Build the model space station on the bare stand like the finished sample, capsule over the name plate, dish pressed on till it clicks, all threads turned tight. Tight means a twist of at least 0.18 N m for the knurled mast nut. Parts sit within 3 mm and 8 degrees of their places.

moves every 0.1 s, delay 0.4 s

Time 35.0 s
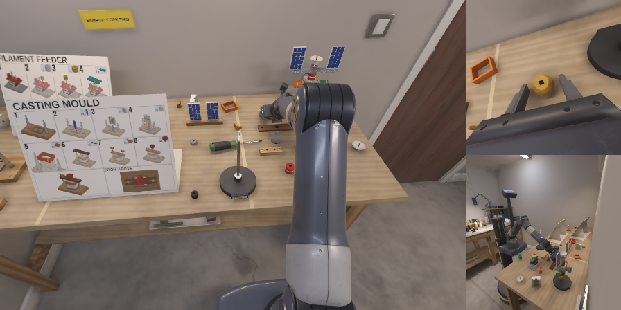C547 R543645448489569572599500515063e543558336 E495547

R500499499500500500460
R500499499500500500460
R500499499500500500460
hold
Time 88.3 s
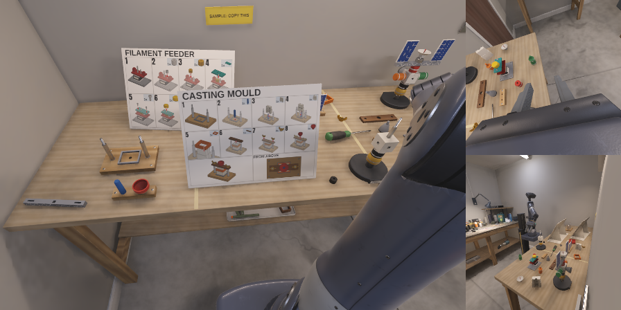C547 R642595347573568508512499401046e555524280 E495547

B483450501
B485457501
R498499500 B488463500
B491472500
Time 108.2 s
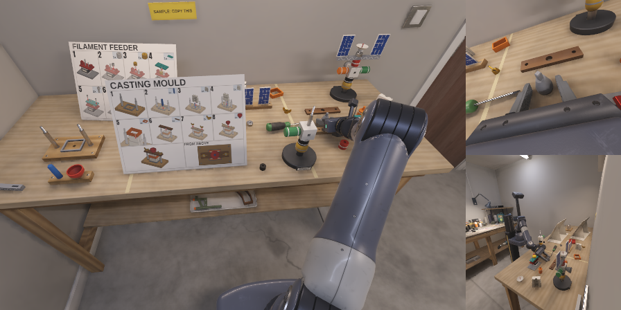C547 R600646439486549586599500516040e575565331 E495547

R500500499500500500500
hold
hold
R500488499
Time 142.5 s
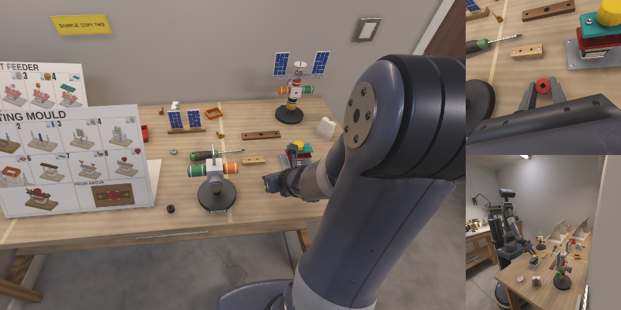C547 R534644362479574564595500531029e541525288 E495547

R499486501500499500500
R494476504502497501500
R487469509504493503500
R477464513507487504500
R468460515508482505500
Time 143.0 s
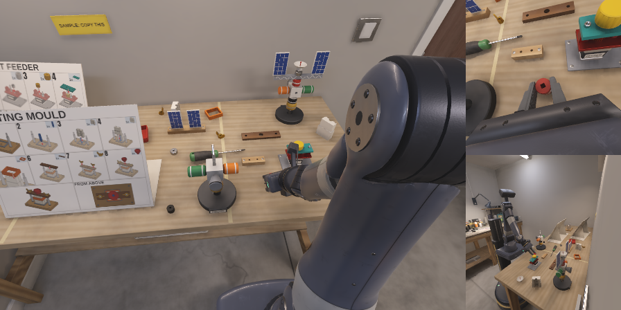C547 R534641362479574563595500532028e541524284 E495547

R463458512508478505500
R461457507508476505500
R461456499507474504500
R463456492505472502500
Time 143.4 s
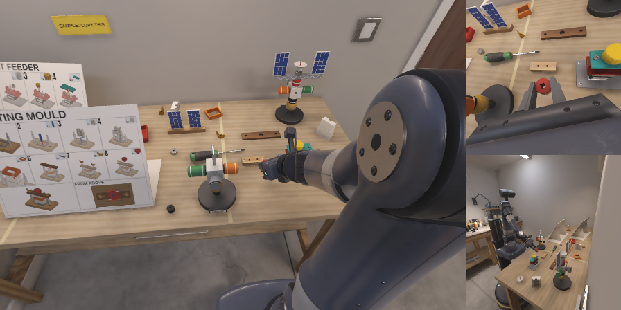C547 R524626367464567565588501548028e540523276 E495547

R467456482502470499500
R472458475500469497500
R481461468498470493500
R490467465496473491500
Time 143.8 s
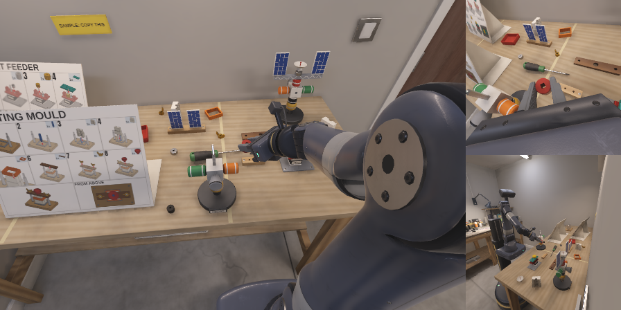C547 R508608367439560552563498577028e539522271 E495547

R498474470496479491500
R503482478497486493500
R504489486497491495500
R503494491498495496500
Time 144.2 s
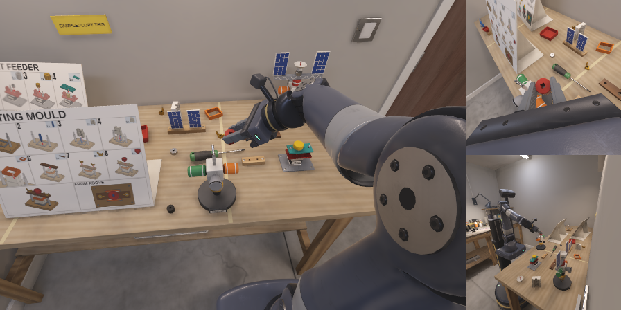C547 R500592355429567521526497597028e539522264 E495547

R501497496499498498500
R500498498500499500500
hold
hold
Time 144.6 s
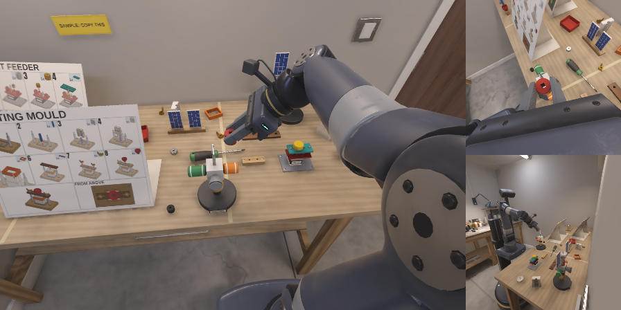C547 R501586348434574508511499599028e538522262 E495547

hold
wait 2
R492501500
R483502500
R478502500
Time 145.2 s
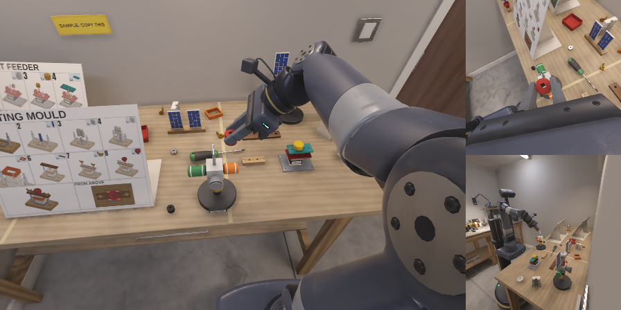C547 R501586347433574507510499600028e538522262 E495547

R478502500
R483504500
R490507499
R496508499
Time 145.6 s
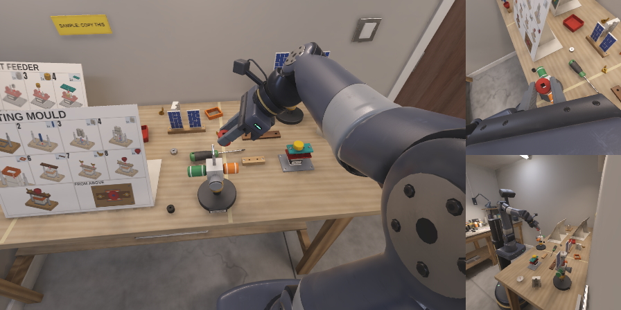C547 R495587348434574507510500600028e539522263 E495547

R500508500
R501507500
hold
hold
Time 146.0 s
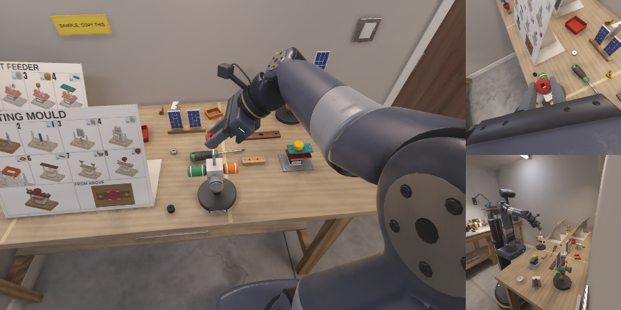C547 R489589347433574507510499600028e538522264 E495547

R500499500
hold
hold
R500506500
R500513500
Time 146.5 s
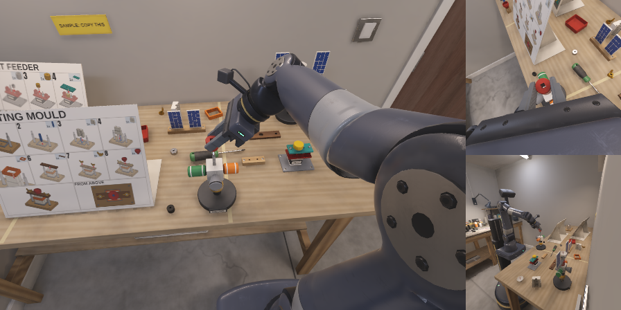C547 R490591348434574507510499599028e538522264 E495547

R500515500
R500514500
R500511500
R500509499
hold
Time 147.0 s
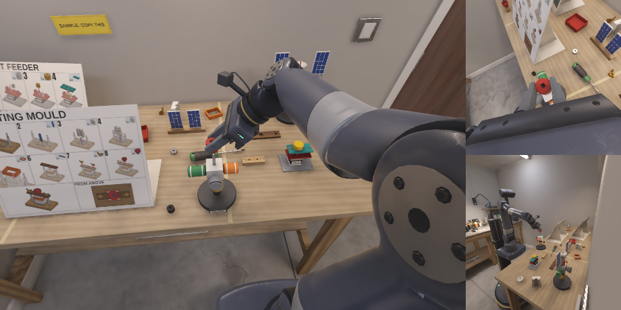C547 R489595348433574507510499600028e538522266 E495547

R499502500
hold
hold
R500511500
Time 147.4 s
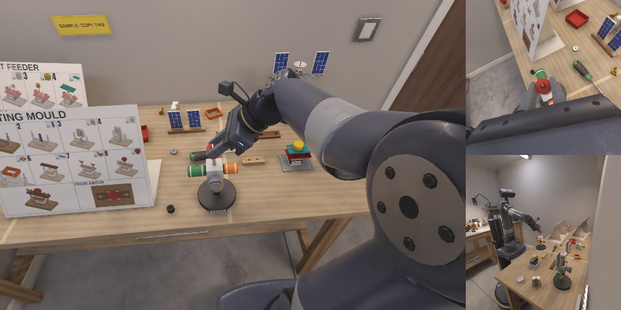C547 R490599348434574507510499599028e538522267 E495547

R500521500
R501522500
R501516500
R501508500
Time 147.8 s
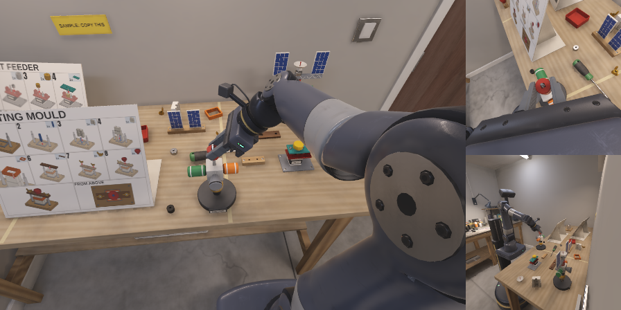C547 R490602348433574507510499600028e538522268 E495547

hold
R500504500
hold
R500504500500500499518
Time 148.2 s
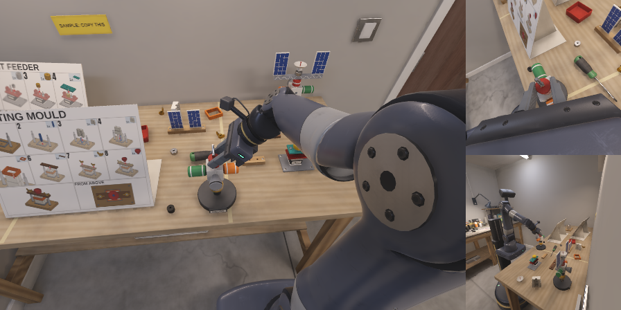C547 R490607348433574507510499600028e537522271 E495547

hold
R500502500500500500500
hold
R502497499
R508490499
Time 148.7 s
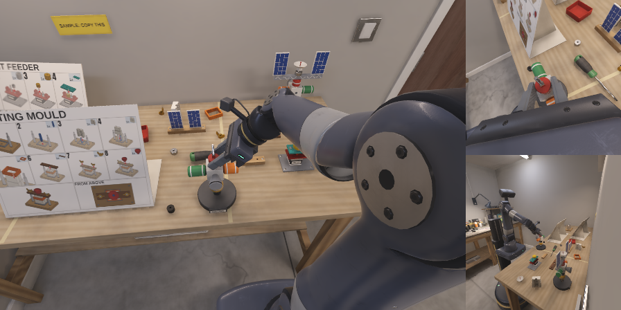C547 R490608348434574507510500600042e537522272 E495547

R516483499
R521477498
R523474498
R520478498
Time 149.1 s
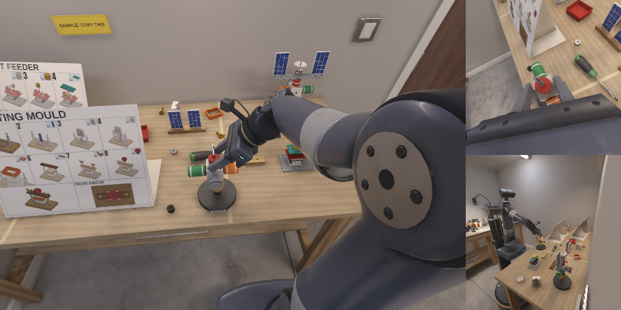C547 R491606347433574507510500600046e538522270 E495547

R514484498
R507492499
hold
hold
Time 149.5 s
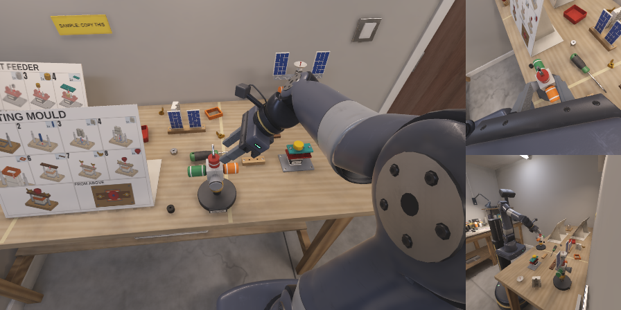C547 R500597347433574507510499599046e538522265 E495547

hold
R500488500500500500496
R500476500500500500494
R500475499
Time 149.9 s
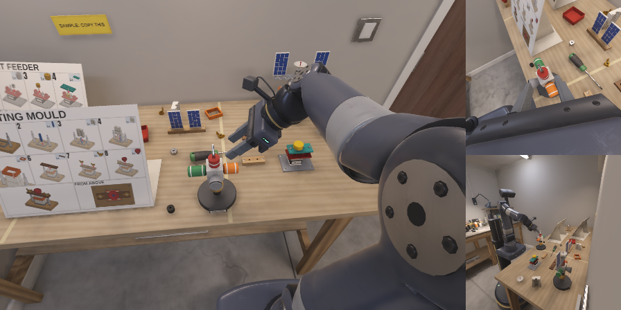C547 R502595347433574507510500599046e538522264 E495547

R500481499
R501490500
R501496500
hold
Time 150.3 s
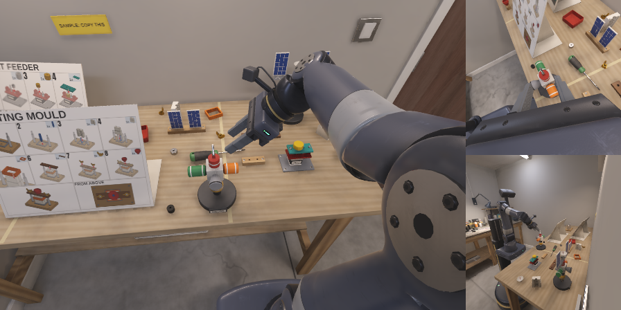C547 R501587347434574507510500599042e538522262 E495547

hold
hold
hold
B500502500
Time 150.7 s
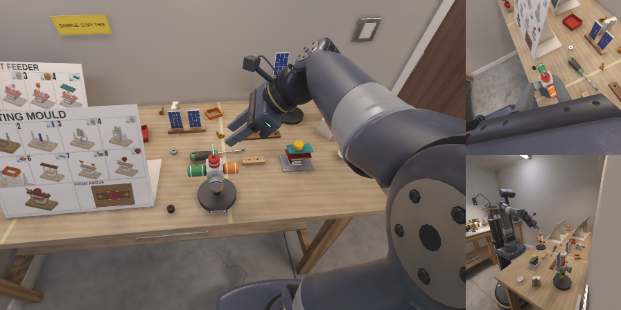C547 R502584346433574507510500599040e538522261 E495547

B500508500
B500516500
B500524500
B500532500
B500540500
B500548500
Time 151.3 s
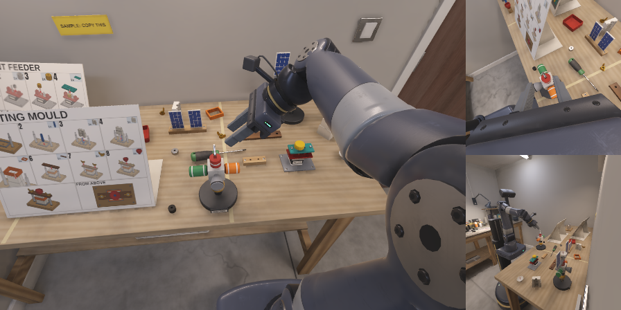C547 R501585346433574507510500599040e538522261 E495547

B500553500
B500558500
B501562500
B501566500
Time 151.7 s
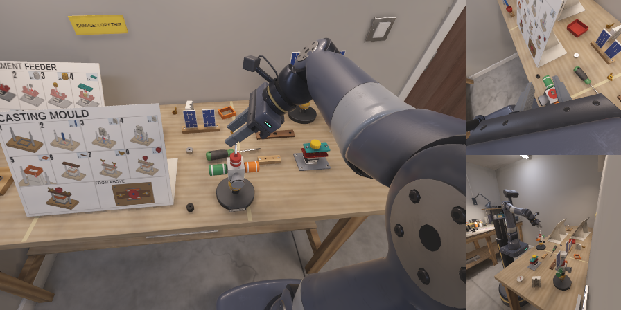C547 R501585346433574507510500599040e538522261 E495547

B500570500
B500571500
B500571500
B500570500
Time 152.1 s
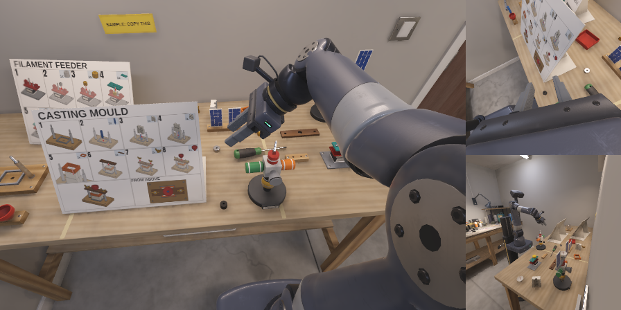C547 R501585346433574507510500599040e542522261 E495547

B500568500
B500566500
B500564500
B500559500
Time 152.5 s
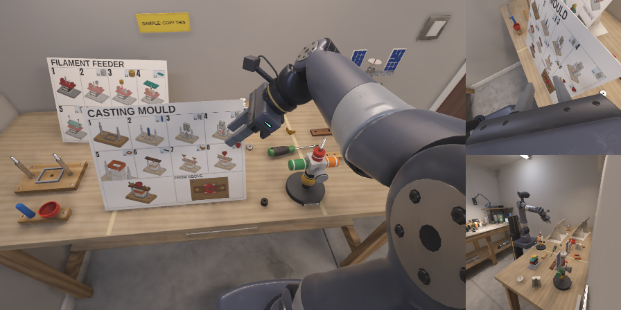C547 R502585346433574507510500599040e539522261 E495547

B500552500
B500546500
B500539500
B501532500
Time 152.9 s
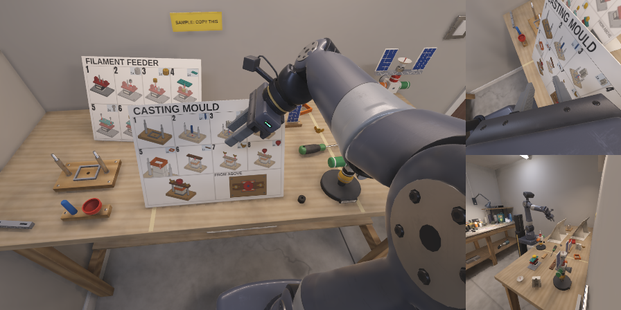C547 R502584346434574507510500599040e539522261 E495547

B501524500
B500516500
hold
hold
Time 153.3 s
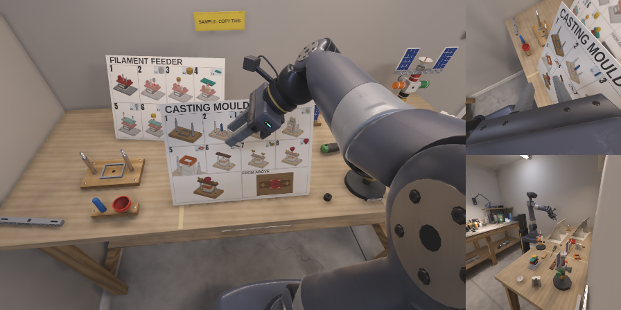C547 R502584346434574507510500599040e539522261 E495547

hold
hold
hold
hold
